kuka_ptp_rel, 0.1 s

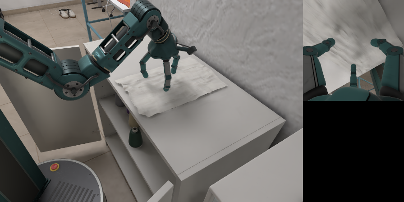R joints -40 31 98 12 -91 166, 450 338 846, 0 0 -100, -53 -85 0, 100, tips 0 -60 152, 50 29 152, -49 29 152. Torso joints 575. Camera 570 -262 1287, -19 72 -67, 97 26 1

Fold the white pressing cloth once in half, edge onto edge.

PTP_REL {A1 0.12, A2 -1.72, A3 1.68, A4 0.08, A5 0.01, A6 -0.10}
GRIP(104.0)
